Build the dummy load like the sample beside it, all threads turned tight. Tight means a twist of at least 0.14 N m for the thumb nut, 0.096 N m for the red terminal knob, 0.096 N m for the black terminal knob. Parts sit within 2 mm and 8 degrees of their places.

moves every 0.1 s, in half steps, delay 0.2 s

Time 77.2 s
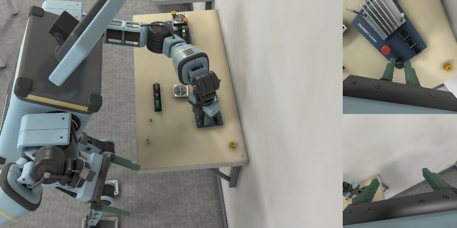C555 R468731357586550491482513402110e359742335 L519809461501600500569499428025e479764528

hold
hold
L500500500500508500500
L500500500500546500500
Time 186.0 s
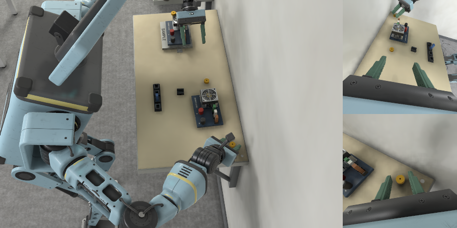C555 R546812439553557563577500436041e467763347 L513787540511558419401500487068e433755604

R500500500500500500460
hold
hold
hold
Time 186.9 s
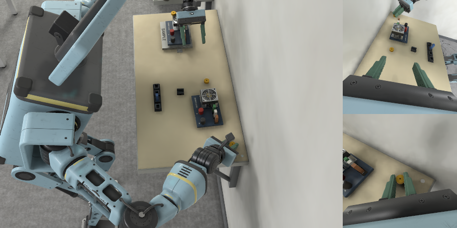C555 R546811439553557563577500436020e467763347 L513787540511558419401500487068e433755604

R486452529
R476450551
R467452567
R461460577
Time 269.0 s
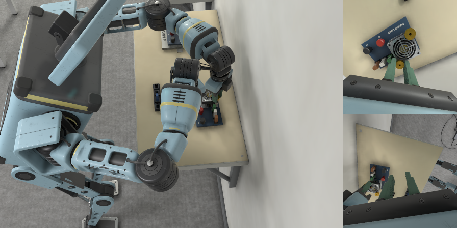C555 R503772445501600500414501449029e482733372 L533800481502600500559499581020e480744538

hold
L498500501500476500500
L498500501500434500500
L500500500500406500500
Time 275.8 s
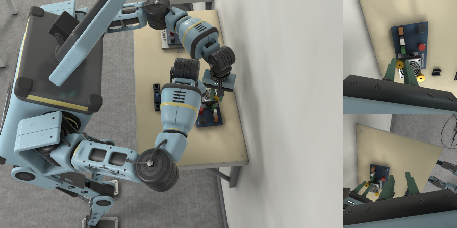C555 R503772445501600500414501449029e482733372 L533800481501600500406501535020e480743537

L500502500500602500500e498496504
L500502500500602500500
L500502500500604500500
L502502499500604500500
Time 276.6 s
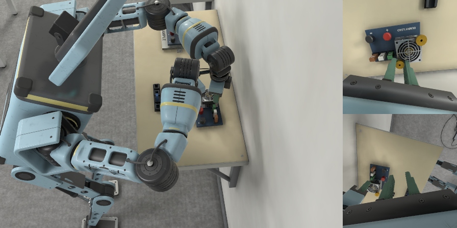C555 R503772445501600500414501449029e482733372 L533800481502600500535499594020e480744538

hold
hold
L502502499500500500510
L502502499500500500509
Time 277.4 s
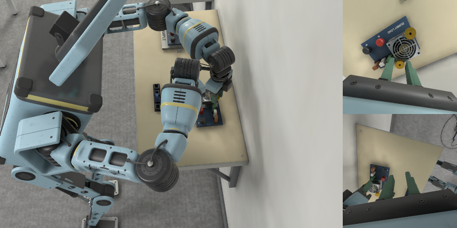C555 R503772445501600500414501449029e482733372 L533801481502600500559499581029e480745538

L500498500500406500500
L500500500500398500500
L500500500500396500500
L500500500500396500500
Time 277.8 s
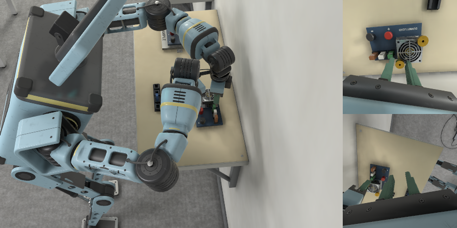C555 R503772445501600500414501449029e482733372 L533800481502600500511500599029e480744538

L500500500500398500500e499488498
L500500500500398500500
L500500500500396500500
L500500500500396500500
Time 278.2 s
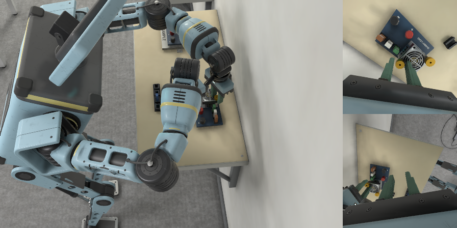C555 R503772445501600500414501449029e482733372 L533800481501600500438501578029e480743537

L500500500500398500500
L499500498499398498500
L499500498499420498500
L498500501500462500500
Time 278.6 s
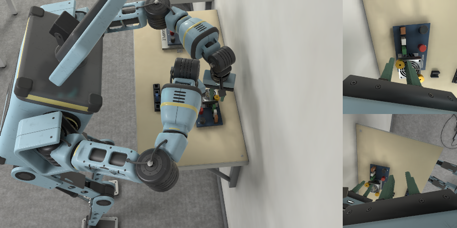C555 R503772445501600500414501449029e482733372 L533800481501600500401501511029e479742537

L501500502
hold
L500500500500500500471
hold
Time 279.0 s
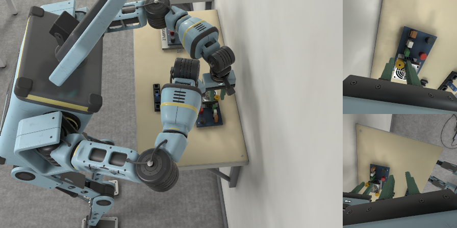C555 R503772445501600500414501449029e482733372 L533800481502600500401502484029e479742537

hold
hold
L500500500500524500500
L500500500500566500500
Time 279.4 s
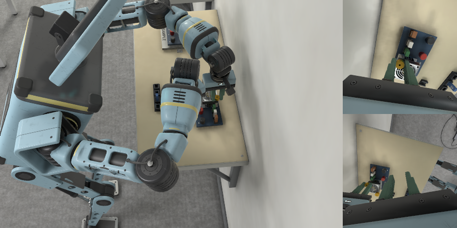C555 R503772445501600500414501449029e482733372 L533800481502600500401502484020e479742537

L500500500500594500500
L500500500500602500500
L500500500500602500500
L500500500500602500500
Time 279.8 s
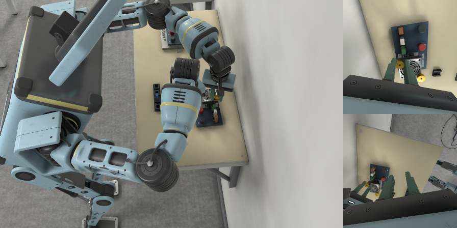C555 R503772445501600500414501449029e482733372 L533800481502600500407501536020e479743537

L500500500500604500500e500500500
L500500500500604500500
L500500500500602500500
L500500500500602500500
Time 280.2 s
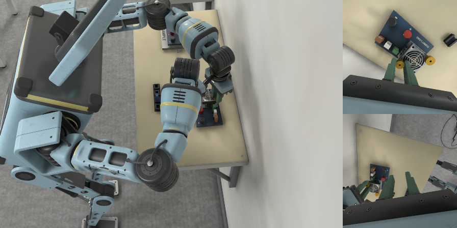C555 R503772445501600500414501449029e482733372 L533800481502600500459501591020e480743538

L500500500500604500500
L500500500500604500500
L502500499500580500500
L502500499500538500500
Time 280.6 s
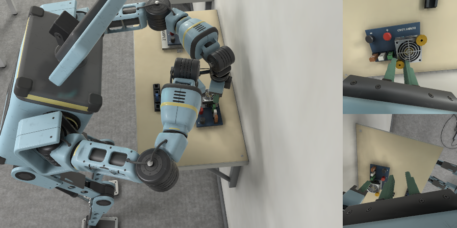C555 R503772445501600500414501449029e482733372 L533800481502600500535500594020e480745538

hold
hold
L500500500500500500510
L500500500500500500509
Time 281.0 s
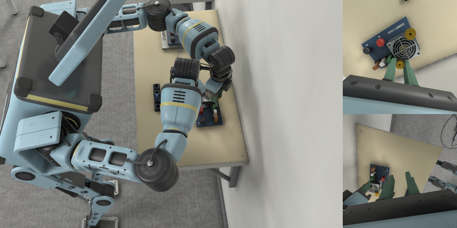C555 R503772445501600500414501449029e482733372 L533800481501600500559499581020e480745538

hold
hold
L500500500500492500500
L500500500500456500500
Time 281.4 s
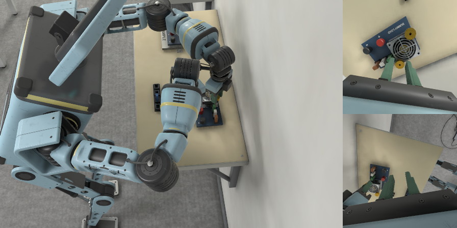C555 R503772445501600500414501449029e482733372 L533800481501600500559499581029e480745538

L500500500500418500500e501490497
L500500500500400500500
L500500500500396500500
L500500500500396500500
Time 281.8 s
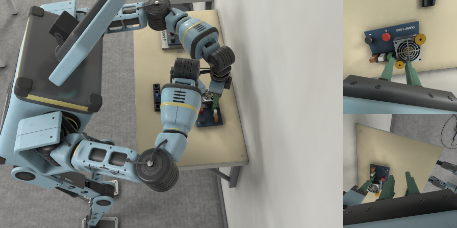C555 R503772445501600500414501449029e482733372 L533800481501600500521500598029e480744538

L500500500500398500500
L499500498500398500500
L499500498500396500500
L500500500500396500500
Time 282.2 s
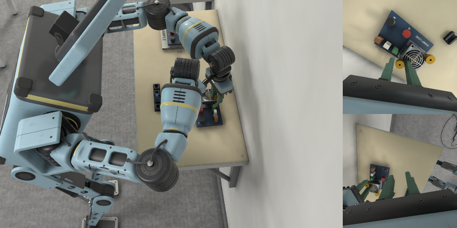C555 R503772445501600500414501449029e482733372 L533800481501600500437501578029e480743537

L501500502500398500500
L500500500500398500500e499488498
L500500500500404500500
L500500500500440500500
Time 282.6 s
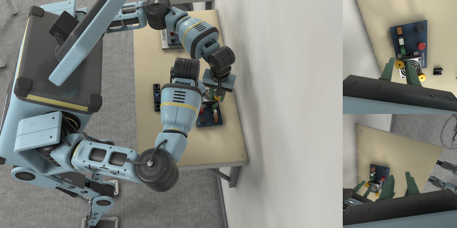C555 R503772445501600500414501449029e482733372 L533800481501600500402501521029e480743537

hold
L500500500
L500500500500500500471
hold
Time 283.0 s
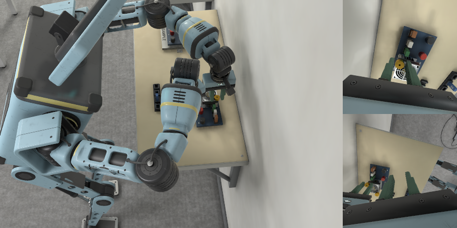C555 R503772445501600500414501449029e482733372 L533801481501600500401501484029e479741537

hold
hold
L500500500500508500500
L500500500500544500500
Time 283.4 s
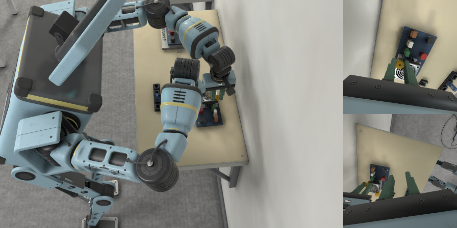C555 R503772445501600500414501449029e482733372 L533800481501600500401501484020e479741537

L500500500500582500500
L500500500500600500500
L500500500500602500500
L500500500500602500500
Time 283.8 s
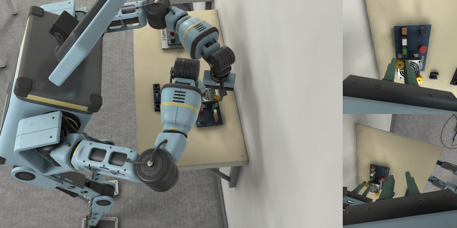C555 R503772445501600500414501449029e482733372 L533800481501600500403501526020e479742537

L500500500500604500500
L500500500500604500500
L500500500500602500500
L500500500500602500500
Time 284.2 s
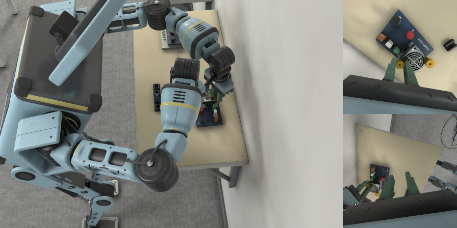C555 R503772445501600500414501449029e482733372 L533801481501600500450501587020e480743537

L500500500500604500500
L500500500500604500500
L500500500500596500500e500496500
L500500500500560500500
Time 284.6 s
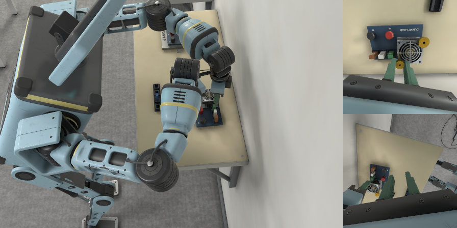C555 R503772445501600500414501449029e482733372 L533801481502600500526499597020e480745538

hold
hold
L500500500500500500500
L500500500500500500510
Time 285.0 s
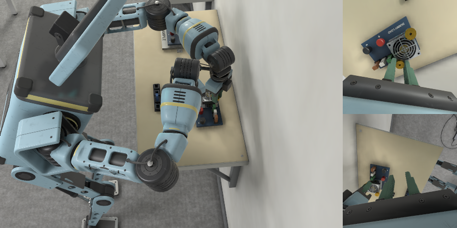C555 R503772445501600500414501449029e482733372 L533801481502600500559499581020e480744538

L500500500500500500509
hold
hold
L500500500500492500500
L500500500500456500500
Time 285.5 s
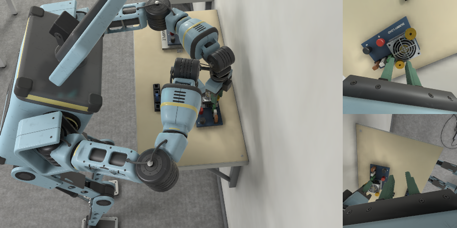C555 R503772445501600500414501449029e482733372 L533801481502600500559499581029e480744538

L500500500500418500500
L500500500500402500500
L500500500500398500500
L500500500500396500500
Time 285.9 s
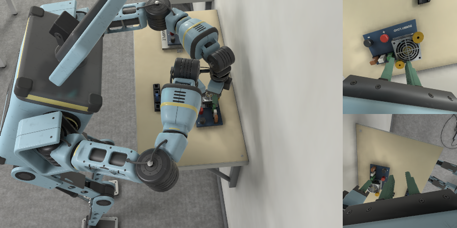C555 R503772445501600500414501449029e482733372 L533801481502600500530499595029e480744538

L500500500500396500500
L500500500500396500500
L500500500500398500500
L500500500500398500500e499490498
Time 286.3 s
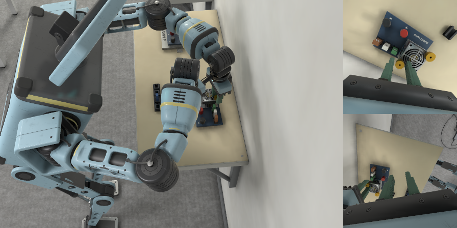C555 R503772445501600500414501449029e482733372 L533801481502600500454500589029e480744537

L500500500500396500500
L500500500500396500500
L499500498500404500500
L500498500499442498500
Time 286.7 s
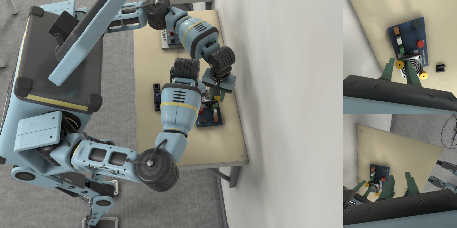C555 R503772445501600500414501449029e482733372 L533800481501600500405501530029e479742537

L500500500499480498500
hold
L500500500500500500471
hold
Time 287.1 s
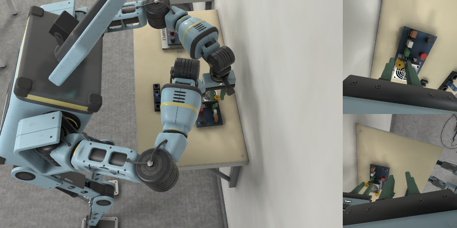C555 R503772445501600500414501449029e482733372 L533800481502600500401502484029e479742537

hold
hold
L500500500501508502500
L500500500501544502500
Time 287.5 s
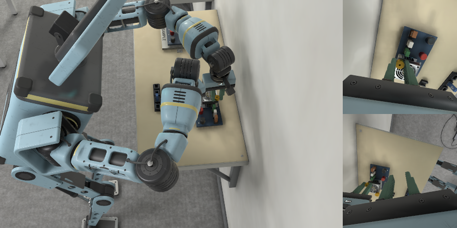C555 R503772445501600500414501449029e482733372 L533801481502600500401502484020e479742537

L500500500500582500500
L500500500500600500500
L500500500500602500500
L500500500500602500500
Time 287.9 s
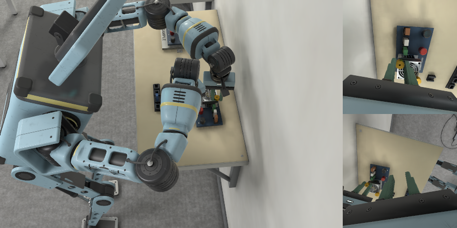C555 R503772445501600500414501449029e482733372 L533801481501600500401501516020e479742537

L500500500500604500500
L500500500500604500500e500496500
L500500500500604500500
L500500500500604500500
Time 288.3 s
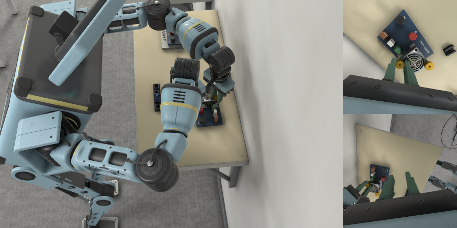C555 R503772445501600500414501449029e482733372 L533801481502600500442501581020e480744537

L500500500500602500500
L500500500500602500500
L500500500500596500500
L500500500500560500500
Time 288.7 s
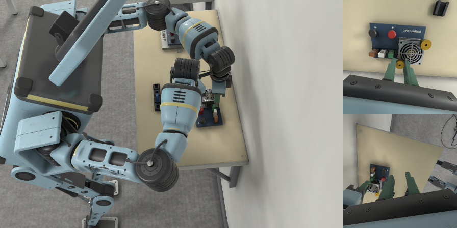C555 R503772445501600500414501449029e482733372 L533801481502600500516500599020e480744538

L500500500500522500500
hold
hold
L500500500500498500510
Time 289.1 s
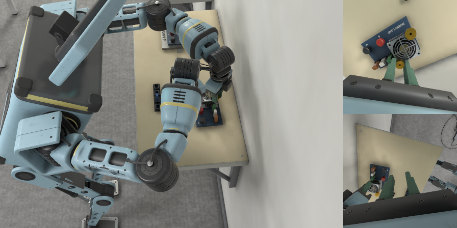C555 R503772445501600500414501449029e482733372 L533801481502600500559499581020e480745538

L500500500500498500509
hold
hold
L500500500500494500500
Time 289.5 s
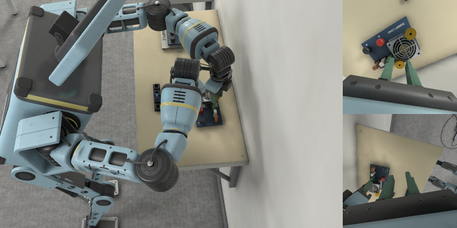C555 R503772445501600500414501449029e482733372 L533801481502600500559499581029e480745538

L500500500500458500500
L500500500500418500500
L500500500500400500500
L500500500500396500500
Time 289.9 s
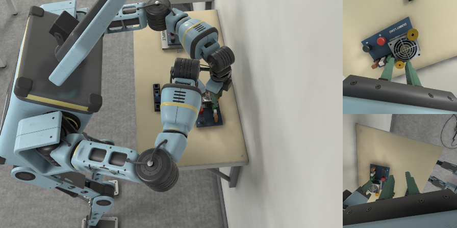C555 R503772445501600500414501449029e482733372 L533801481502600500547499588029e480745538

L500500500500396500500
L500498500500398500500e499488498
L500498500500398500500
L500500500500396500500
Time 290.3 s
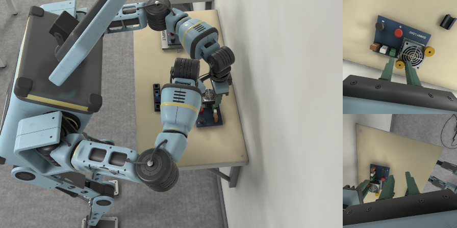C555 R503772445501600500414501449029e482733372 L533801481502600500472500596029e480744538

L500502500500396500500
L500500500500396500500
L500500500500398500500
L500500500500404500500
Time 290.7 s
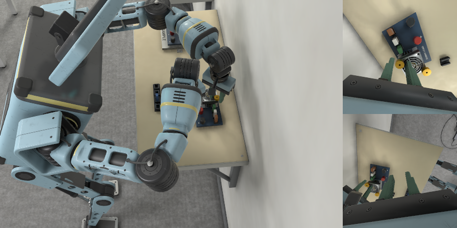C555 R503772445501600500414501449029e482733372 L533801481501600500408501539029e480742537

L500500500499440498500
hold
L500500500500498500500
L500500500500500500471
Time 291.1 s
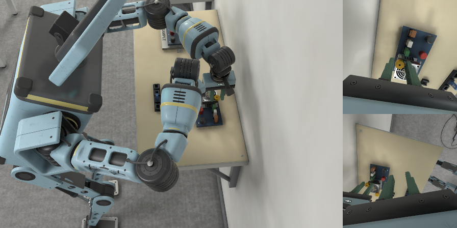C555 R503772445501600500414501449029e482733372 L533801481502600500401502484029e479742538

hold
L500500500
hold
L500500500501508502500
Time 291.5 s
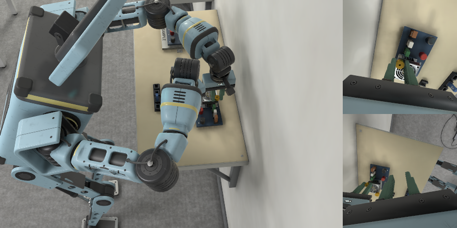C555 R503772445501600500414501449029e482733372 L533801481502600500401502484020e479742537

L500500500501544502500
L500500500500582500500
L500500500500600500500
L500500500500602500500e500498500
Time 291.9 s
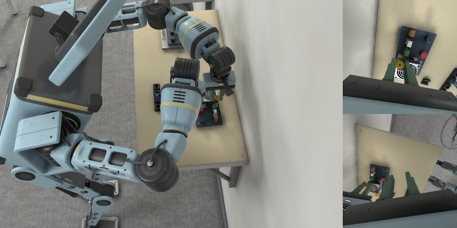C555 R503772445501600500414501449029e482733372 L533801481501600500400501498020e480742537

L500500500500602500500
L500500500500604500500
L500500500500604500500
L500500500500604500500
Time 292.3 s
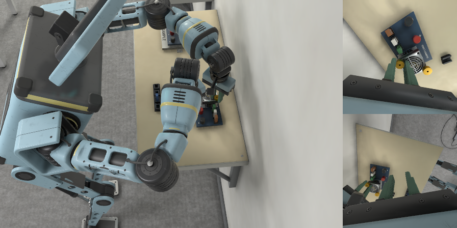C555 R503772445501600500414501449029e482733372 L533801481502600500434501575020e480743537

L500500500500602500500
L500500500500602500500
L500500500500604500500
L500500500500596500500
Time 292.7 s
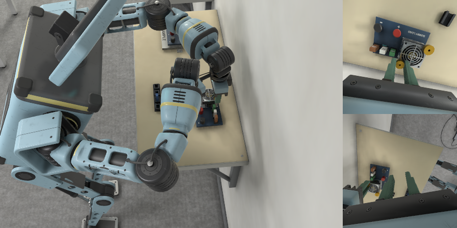C555 R503772445501600500414501449029e482733372 L533801481502600500497500600020e480744538

L500500500500560500500
hold
hold
hold
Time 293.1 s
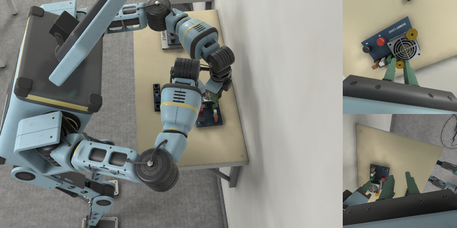C555 R503772445501600500414501449029e482733372 L533801481502600500557499582020e480745538

L500500500500500500510
L500500500500500500509
hold
hold
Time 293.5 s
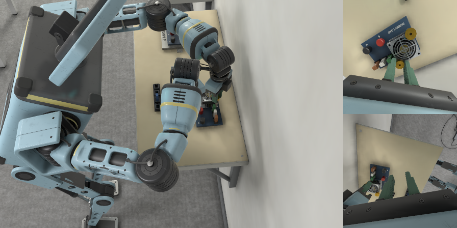C555 R503772445501600500414501449029e482733372 L533801481502600500559499581026e480745538

L500500500500478500500
L500500500500436500500
L500500500500406500500e501488495
L500500500500398500500
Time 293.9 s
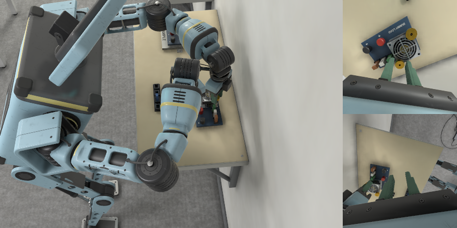C555 R503772445501600500414501449029e482733372 L533801481502600500553499585029e480745538

L500498500500396500500
L500500500500396500500
L500500500500398500500
L500500500500398500500
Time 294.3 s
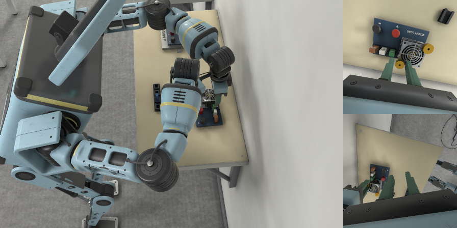C555 R503772445501600500414501449029e482733372 L533801481502600500481500598029e480743538

L500500500500396500500
L500500500500396500500
L500500500500398500500
L500500500499398498500
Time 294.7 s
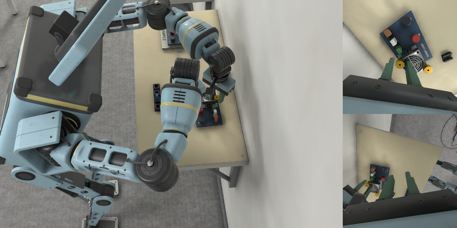C555 R503772445501600500414501449029e482733372 L533801481501600501417501556029e480743537

L500500500499420498500
L500500500500462500500
hold
hold
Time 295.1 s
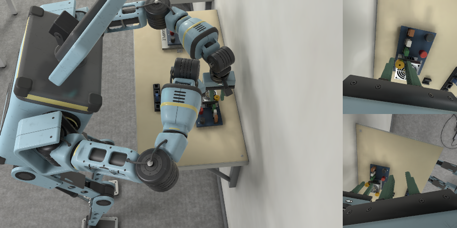C555 R503772445501600500414501449029e482733372 L533801481502600500401502488029e479742537

L500500500500500500471
hold
hold
hold
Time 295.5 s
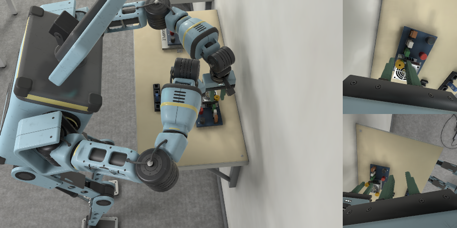C555 R503772445501600500414501449029e482733372 L533801481501600500401502484027e479742537

L500500500500524500500
L500502500500566500500e500498500
L500502500500596500500
L500504500500604500500
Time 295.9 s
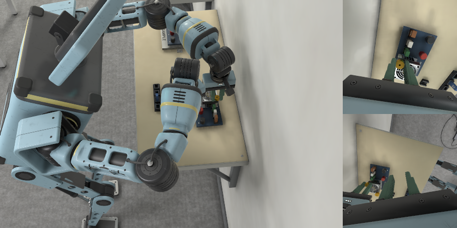C555 R503772445501600500414501449029e482733372 L533801481502600500400502491020e479743537

L500504500500606500500
L500506500500606500500
L500506500500584500500
L500506500500542500500
